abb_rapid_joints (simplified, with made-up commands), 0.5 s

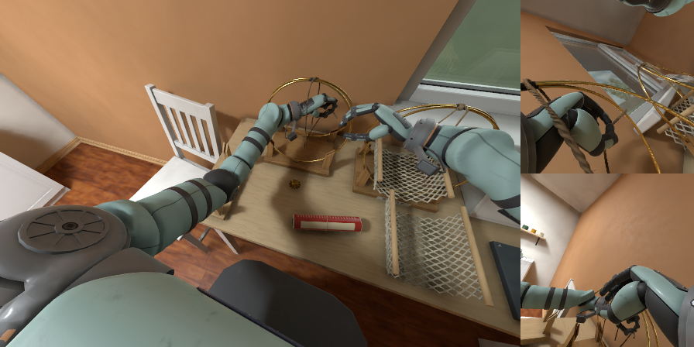R joints 57 53 -46 106 122 -26 -11, 497 -8 1054, -4 77 -63, 54 55 64, 14, tips 13 27 103, 18 53 105, 3 54 105. L joints 52 7 4 55 115 -56 -71, 684 34 963, 49 -72 -50, -28 41 -87, 0, tips 15 -33 91, 16 -43 92, 5 -38 53. Torso joints 240. Base. Head 24 49. Camera 131 31 1354, 50 27 -82, 40 -91 -5
T_ROB_R: MoveAbsJ [57.1,52.6,-45.8,106.4,122.1,-26.0,-10.6], v10, fine, tool0;
T_ROB_R: g_MoveTo 14.0;
T_ROB_R: Set_thumb [12.8,26.7,103.4];
T_ROB_R: Set_index [17.9,53.0,104.9];
T_ROB_R: Set_middle [3.4,53.6,104.9];
T_ROB_L: MoveAbsJ [51.8,7.3,4.3,54.7,115.1,-56.3,-71.3], v10, fine, tool0;
T_ROB_L: g_MoveTo 0.0;
T_ROB_L: Set_thumb [14.7,-32.7,91.1];
T_ROB_L: Set_index [16.0,-42.8,92.0];
T_ROB_L: Set_middle [5.5,-37.6,53.1];
Set_torso [240.0];
Set_base [0.0,0.0,0.0];
Set_head [23.9,48.8];

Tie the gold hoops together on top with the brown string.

T_ROB_R: MoveAbsJ [60.8,61.7,-64.2,115.5,112.7,10.3,-3.6], v150, fine, tool0;
T_ROB_R: g_MoveTo 17.4;
T_ROB_R: Set_thumb [12.8,24.3,104.3];
T_ROB_R: Set_index [17.9,54.2,105.3];
T_ROB_R: Set_middle [3.4,53.8,104.7];
T_ROB_L: MoveAbsJ [51.6,8.0,3.3,56.6,113.8,-55.5,-68.8], v20, fine, tool0;
T_ROB_L: g_MoveTo 0.1;
T_ROB_L: Set_thumb [15.6,-40.3,86.7];
T_ROB_L: Set_index [17.5,-35.8,87.7];
T_ROB_L: Set_middle [5.4,-37.7,53.0];
Set_base [0.0,0.1,0.0];
